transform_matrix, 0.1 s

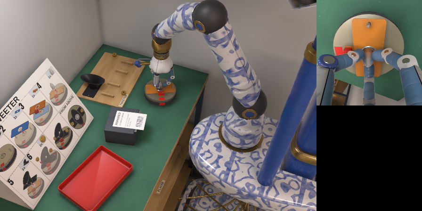R 426 -125 884, 0 1 -100, -1 -100 -1, 16, tips 0 -17 147, 13 7 146, -14 8 146. Base. Camera 27 888 1946, 25 -63 -74, -92 -39 1
matrix: 1.000 -0.006 -0.001 0.426 -0.006 -1.000 0.013 -0.125 -0.001 -0.013 -1.000 0.884; gripper: 0.016; thumb: 0.000 -0.017 0.147; index: 0.013 0.007 0.146; middle: -0.014 0.008 0.146
base: 0.000 0.000 0.000

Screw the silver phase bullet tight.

matrix: 0.859 -0.512 -0.003 0.424 -0.512 -0.859 0.011 -0.126 -0.008 -0.008 -1.000 0.883; gripper: 0.001; thumb: 0.000 -0.005 0.141; index: 0.003 0.000 0.140; middle: -0.004 -0.002 0.140
